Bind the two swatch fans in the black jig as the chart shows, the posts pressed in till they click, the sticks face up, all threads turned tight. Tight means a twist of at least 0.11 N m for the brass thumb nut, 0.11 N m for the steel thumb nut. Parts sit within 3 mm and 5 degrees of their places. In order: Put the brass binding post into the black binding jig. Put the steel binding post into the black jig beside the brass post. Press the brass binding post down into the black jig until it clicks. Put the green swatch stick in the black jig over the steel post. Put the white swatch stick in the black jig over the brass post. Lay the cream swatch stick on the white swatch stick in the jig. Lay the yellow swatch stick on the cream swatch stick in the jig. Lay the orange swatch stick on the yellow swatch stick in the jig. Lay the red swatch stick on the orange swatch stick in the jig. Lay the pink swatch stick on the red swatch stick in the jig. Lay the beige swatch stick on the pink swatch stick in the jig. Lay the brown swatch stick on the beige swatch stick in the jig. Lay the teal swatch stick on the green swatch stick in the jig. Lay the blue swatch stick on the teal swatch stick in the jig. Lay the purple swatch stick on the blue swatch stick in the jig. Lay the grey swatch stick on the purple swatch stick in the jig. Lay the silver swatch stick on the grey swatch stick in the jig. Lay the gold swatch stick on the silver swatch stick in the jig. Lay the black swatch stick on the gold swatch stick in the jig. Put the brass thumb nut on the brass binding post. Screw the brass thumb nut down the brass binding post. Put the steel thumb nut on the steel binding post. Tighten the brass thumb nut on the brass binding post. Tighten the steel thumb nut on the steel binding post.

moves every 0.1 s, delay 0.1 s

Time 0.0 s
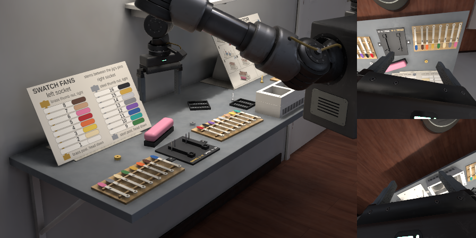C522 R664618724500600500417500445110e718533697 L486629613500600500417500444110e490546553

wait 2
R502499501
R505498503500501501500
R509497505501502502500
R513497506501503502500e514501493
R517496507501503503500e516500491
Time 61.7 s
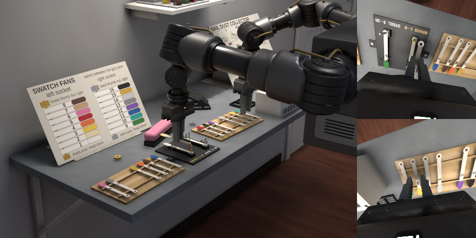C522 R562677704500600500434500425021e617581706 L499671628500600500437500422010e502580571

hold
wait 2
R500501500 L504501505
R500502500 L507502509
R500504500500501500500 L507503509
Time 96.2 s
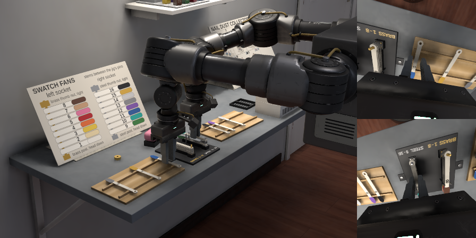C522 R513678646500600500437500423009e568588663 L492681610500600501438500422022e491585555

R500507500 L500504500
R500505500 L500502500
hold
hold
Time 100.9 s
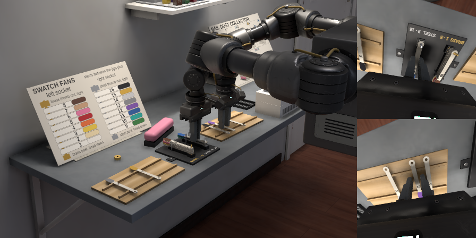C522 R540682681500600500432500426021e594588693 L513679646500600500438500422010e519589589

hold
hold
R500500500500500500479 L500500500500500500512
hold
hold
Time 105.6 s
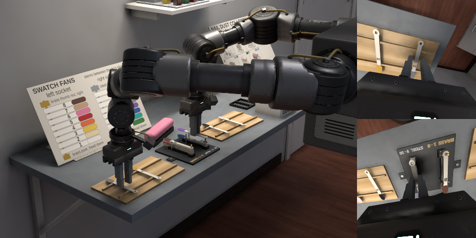C522 R513675646500600500437500422009e568586663 L461680571500600500438500422022e481583520

R500510500 L500505500
R500507500 L501504500
R500504500
L500501500
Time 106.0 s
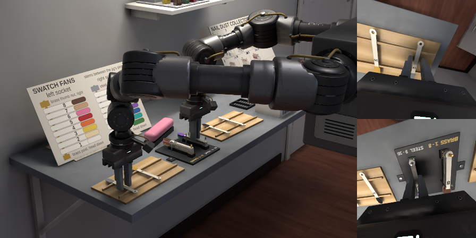C522 R513679646500600500437500422009e568589662 L461682571500600501438500422022e481584520

hold
hold
R500500500500500500512 L500500500500500500479
hold
hold
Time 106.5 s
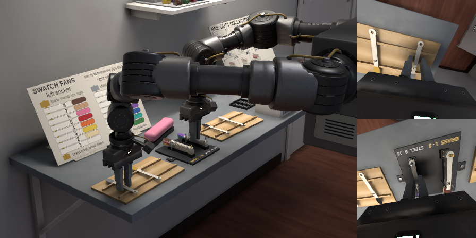C522 R513679646500600500437500422009e568589662 L461682571500600501438500422022e481584520

hold
hold
hold
R501498500 L501498500
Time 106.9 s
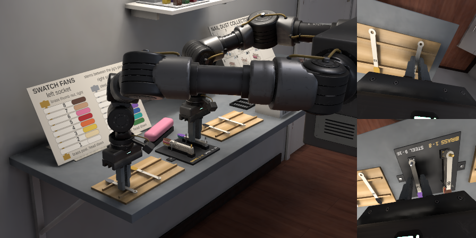C522 R513679646500600500437500422021e568589662 L461682571500600501438500422010e481584520

R501491500 L501492500e501493501
R502482502 L501484502e501485501
R511477513 L507473510e502481506
R522478526500501500500 L515468520
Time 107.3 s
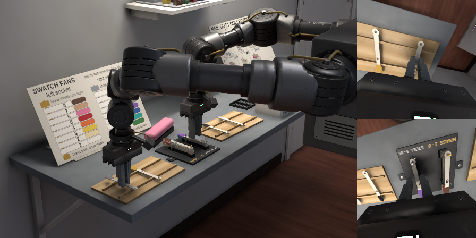C522 R513675647500600500437500422021e568587663 L461678571500600501438500422010e482582520

R533487538e530488544 L524476533
R538495545499502500500e535491545 L530488543
R539501548 L533498547
R539502547500502499500 L533501547
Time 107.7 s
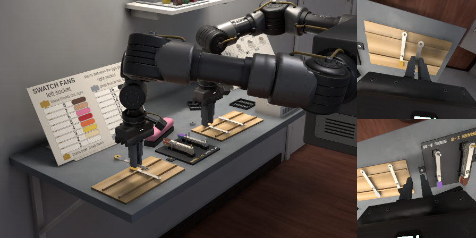C522 R526670662500600500436500423021e578582678 L471671585500600500438500422010e483576528

R540501546 L533500547
R540502546500501500500 L534499547
R539508546e541501530 L534499547e518500546
R536514543500501500500 L534500548
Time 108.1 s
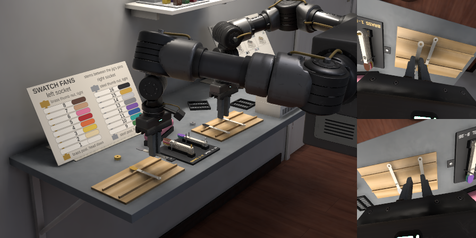C522 R541671680500600500435500424021e594582693 L483671603500600500438500422010e487578545

R528514533 L533500547
R519511522 L533500546
R509506510 L532500546
L533500547
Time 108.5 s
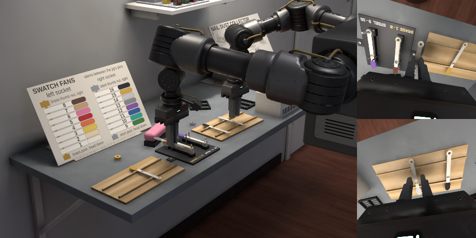C522 R551676692500600500434500425021e606583701 L496671622500600500438500422010e495579562

L532500546
L531501543500501500500e538504541
L524502533e533503532
L516501522
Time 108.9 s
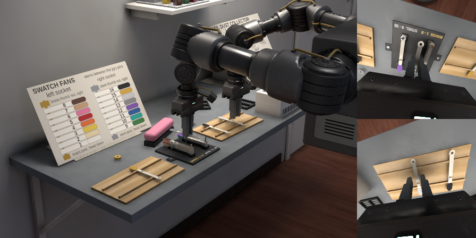C522 R551677692500600500434500425021e606584701 L509671641500600500437500422010e512582583

L507501510
hold
hold
hold
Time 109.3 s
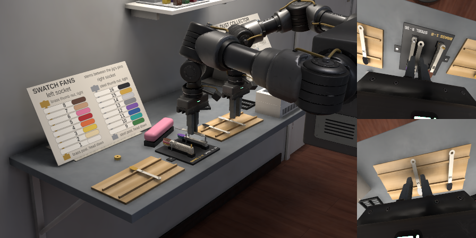C522 R551677692500600500434500425021e606584701 L511671643500600500437500422010e515582585

hold
hold
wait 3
R500501500 L504501505
R500502500500501500500 L507502510
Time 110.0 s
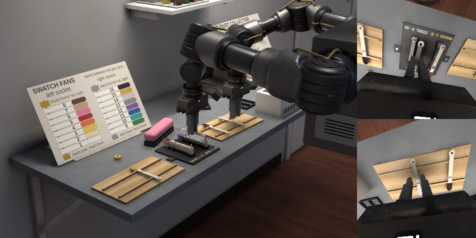C522 R551677692500600500434500425021e606584701 L511671643500600500437500422010e515582585

R500505501 L508503510
R500507501499502500500 L504504506
R499508501 L502505502
R499507500500501500500 L500507500
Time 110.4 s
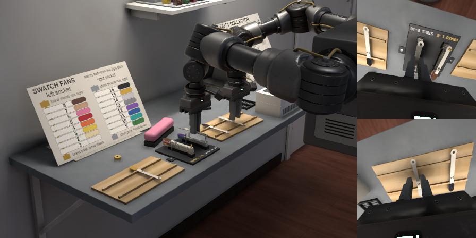C522 R551679693500600499432500426021e606586701 L513673647500600500437500422010e519584588

R499507500 L500511499
R500507500 L500514499
R500506500 L500512500
R500504500 L500507500
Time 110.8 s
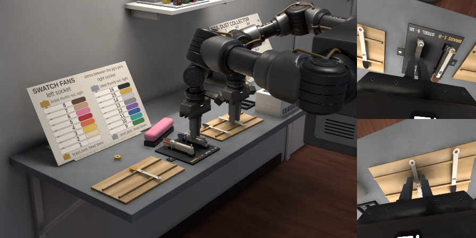C522 R551682693500600500432500426021e605587701 L513677646500600500437500422010e519587589

L500503500
hold
L500500500
R500500500500500500479 L500500500500500500512
hold
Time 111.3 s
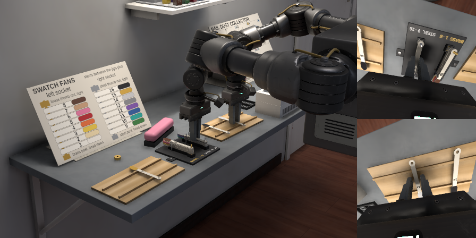C522 R551682693500600500432500426021e605588701 L513678646500600500437500422010e519588589

hold
hold
hold
hold
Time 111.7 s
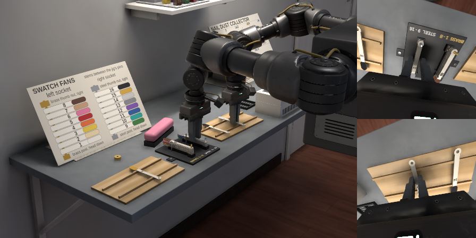C522 R551682693500600500432500426009e605588701 L513678646500600500437500422022e519588589

R500498500 L500499500
R500492500 L500492500
R499483498 L499484498
R492473490 L492479487
R483468479500499500500e486478491 L484480473
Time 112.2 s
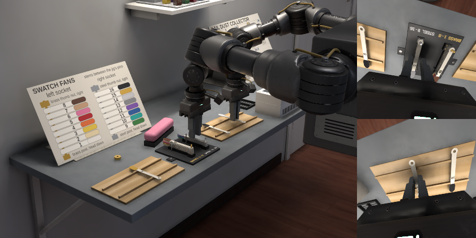C522 R550677692500600500432500426009e605585701 L512674645500600500437500422022e517585587

R473476466500498500500 L474487461500499500500e461483464
R466489458500498499500 L469495454
R462498454500498499500 L467500451
R462501455500497500500 L469502451
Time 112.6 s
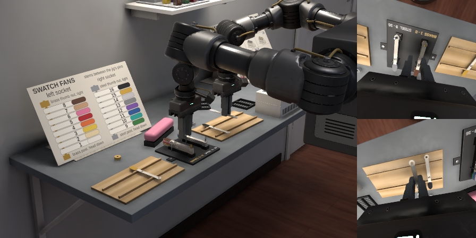C522 R538671677501600500434500425009e593581692 L502670629500600501438500422022e502580571

R462500455500497501500 L469501451
R463499455500497501500 L469500450e472494453
R464500455 L469501451e476494454
R466501458 L469503451e480495456
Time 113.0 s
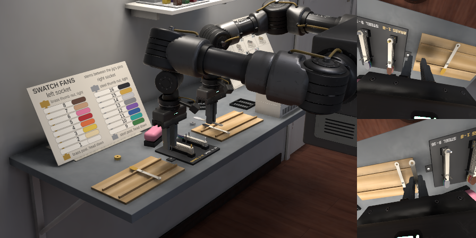C522 R525671662500600500437500422009e582582682 L491671612500600500438500422022e493579557

R472502467 L469509453500499500500
R481501478 L472513457
R491501489 L479513468
L487510479
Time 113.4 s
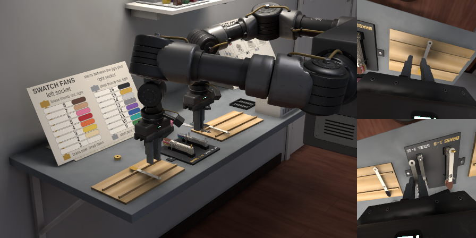C522 R515671649500600500437500422009e571584667 L479675593500600501438501421022e485580537

L494505490499500500500
L498502496
hold
hold
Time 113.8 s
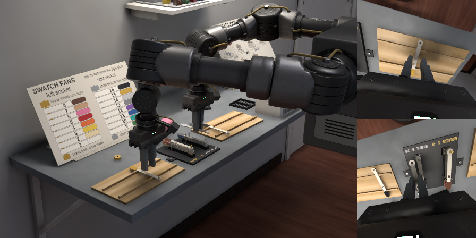C522 R516671649500600500437500422009e571584667 L477676590500600500438500421022e484581535

hold
hold
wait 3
R496501495 L500501500
R493502491 L500503501
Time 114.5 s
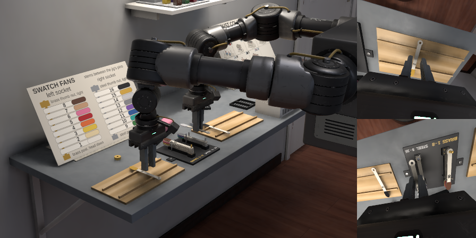C522 R515671649500600500437500422009e571584667 L477676590500600500438500421022e484581535

R493503491 L500505501
R496503495 L499507501500501500500
R498505499 L499508501
R500507500 L500508501
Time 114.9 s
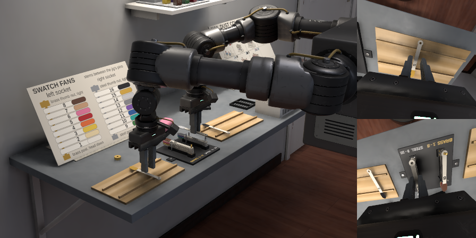C522 R513673646500600500437500422009e568585663 L477679590500600500438500422022e484583536

R500510501 L500508501
R500511500 L500507500
R500510500e499502498 L500505500
R500507500e499501499 L500503500
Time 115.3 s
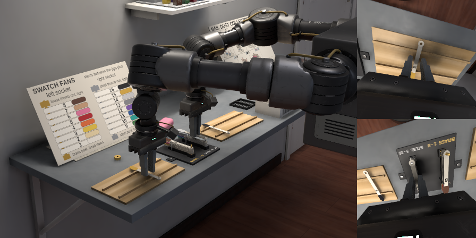C522 R513676646500600500437500422009e568587663 L477681591500600500438500422022e484584537

L500502500
hold
hold
R500500500500500500512 L500500500500500500479
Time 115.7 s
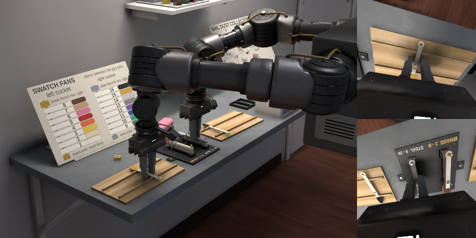C522 R513678646500600500437500422009e568588663 L477682591500600500438500422022e484585537

hold
hold
hold
hold
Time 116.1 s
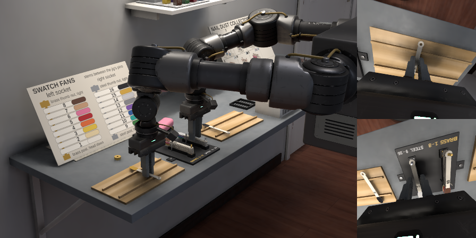C522 R513678646500600500437500422021e568588663 L477682591500600500438500422010e484585537

hold
R500498500 L500498500
R500490500 L500492500
R503482502 L501484501
R513480515 L506474509
R526485531500502500500 L513469519e505479512
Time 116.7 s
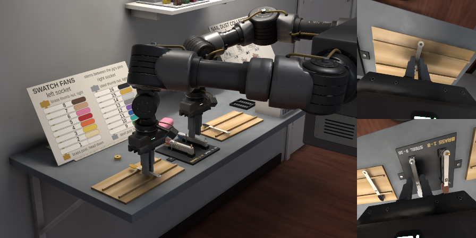C522 R514674647500600500437500422021e570584666 L477679591500600500438500422010e484582537

R535492544 L522475532e510483527
R539500549500503500500 L528488542e514493538
R538508549 L531497547e518500545
R535513544 L531500547
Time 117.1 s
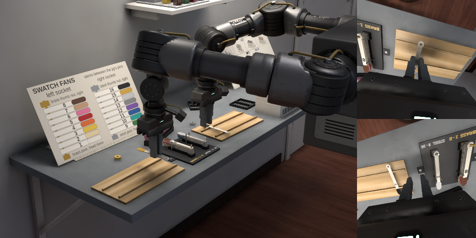C522 R525671661499600500435500424021e579582679 L484671601500600500438500422010e487578545

R528514534 L530500546
R520511523 L531500546
R510507511 L531500546
L531500546
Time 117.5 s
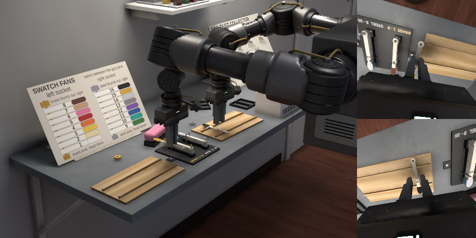C522 R536676675500600500435500424021e591585691 L496671620500600500438500422010e496579563

R500500500 L530501545e535503542
L528502542501501500500
L522502533
L515501522
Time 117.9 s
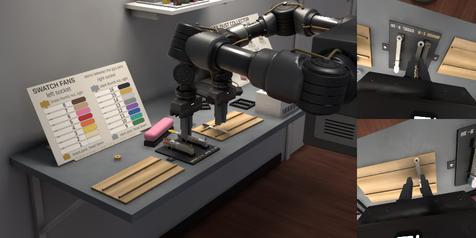C522 R537676676500600500435500424021e591585691 L508671639500600500437500422010e512582583

L506500510
L502500504
L500500500
hold
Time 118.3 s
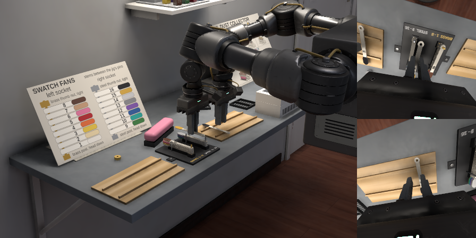C522 R537676676500600500434500424021e591585691 L511671643500600500437500422010e515583585

hold
hold
hold
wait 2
L503501505
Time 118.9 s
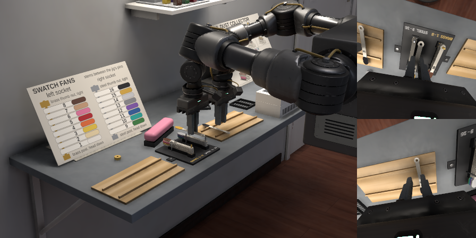C522 R537676676500600500434500424021e591585691 L511671643500600500437500422010e515583585

L507502509
L507503509
L505504505
L502506502
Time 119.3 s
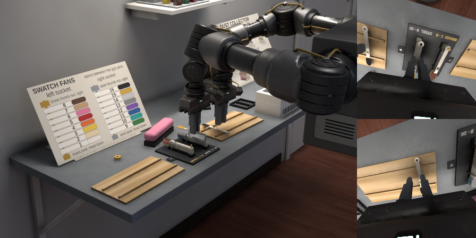C522 R537676677500600500434500424021e591585691 L513672646500600500437500422010e518584588

L500507500
L500509500
L500510500
L500508500
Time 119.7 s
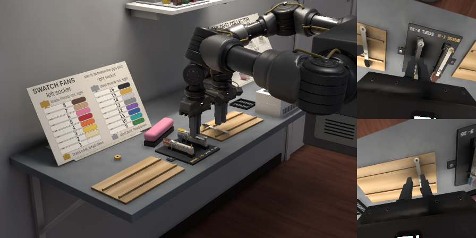C522 R537676676500600500434500424021e591585691 L513676646500600500437500422010e519586588

L500505500500500500512
hold
hold
hold
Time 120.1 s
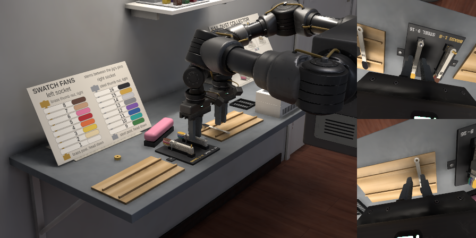C522 R537676676500600500434500424021e591585691 L513677646500600500437500422022e519587589

L500499500
L499492500
R499501499500501500500 L498482499
R497505497500502500500 L490469496500500501500
R495510494500503499500 L479462491501501502519
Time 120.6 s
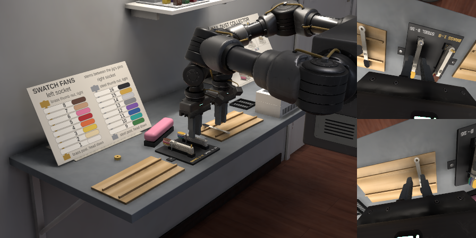C522 R536677676500600500434500425021e591586691 L513673646500600500437500422022e518583588

R495514495e493507493 L463469486502503502500e478475480
R497515497500501500479e495507496 L451483481503505503500e474482475
R498510499 L443494478504506504500e472489472
R500504500 L443498479504506504500
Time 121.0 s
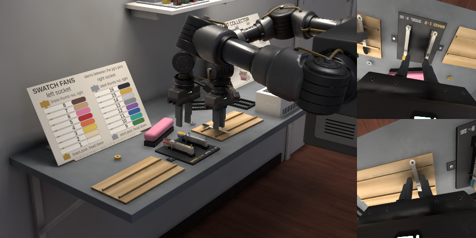C522 R535682675500600500432500427021e589589689 L498663640497600504434500425041e509576578

L443501479504506504500
L444504479504506504500
L444511478504505504500
R500499500 L445516479504505504500
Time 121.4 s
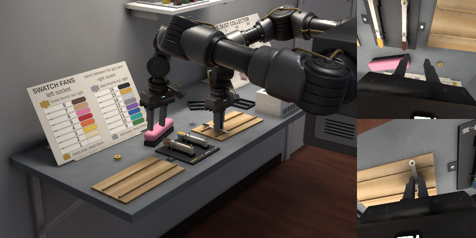C522 R535682675500600500432500427009e589589689 L479663633492599509428500430041e502576571

R500493500 L448521481504505504500
R499484499 L453523483504505504500
R493473491500499500500 L464521487503503503500
R485468480500497499500 L475515490502502502500
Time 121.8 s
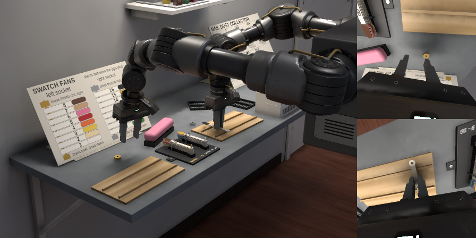C522 R535680675500600500432500427009e589587689 L458670625489598514424500435041e496583564

R475476467500496500500 L488507496
R469490459500496500500
R466499456500497500500e466500462 L499500500500500501500
R467502457500498500500e467500459 L500500501
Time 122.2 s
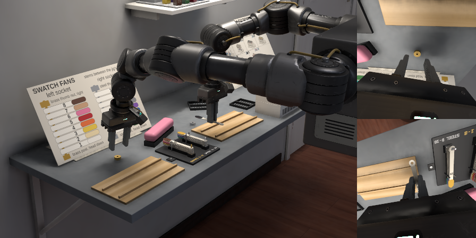C522 R527671664500600500435500424009e581583681 L452675622487598516423500437041e496587563

R474502467
R483502477500499500500
R492500489
hold
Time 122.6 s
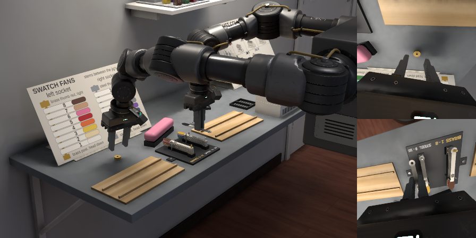C522 R516671650501600500437500422009e571583667 L451675622487598516423500437041e496587563

hold
R500500501
hold
hold
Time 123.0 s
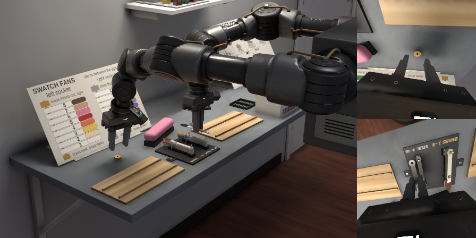C522 R516672649501600500437500422009e570583666 L452675623487598516423500437041e496587563

hold
hold
hold
R496500495
R493501491
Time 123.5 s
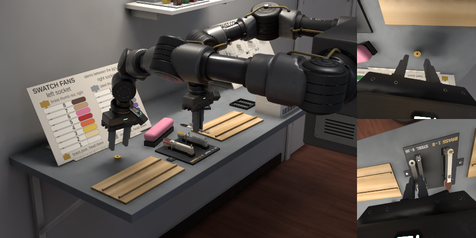C522 R515672649501600500437500422009e570583666 L452675623487598516423500437041e496587563

R493503490
R496504494 L500501499
R499506498500500501500 L499507500
R500507500 L499514501
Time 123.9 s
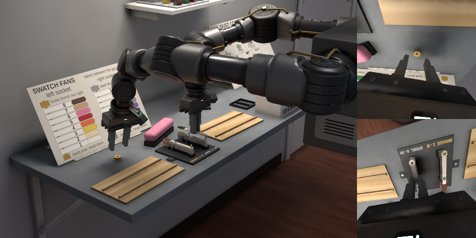C522 R513673646500600500437500422009e568585663 L451675622487598516423500437041e496587564

R500508500 L498519502
R499508501 L497521502
R500506500 L497518502
R500504500 L499515502
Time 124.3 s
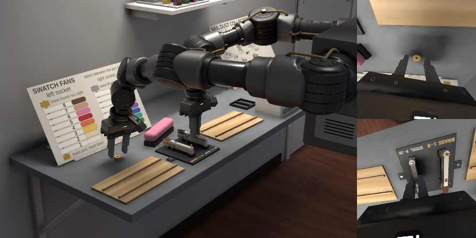C522 R513676646500600500437500422009e568586663 L450682623487598516423500437041e498592566

L499507501
hold
hold
R500500500500500500512 L500500500500500500460
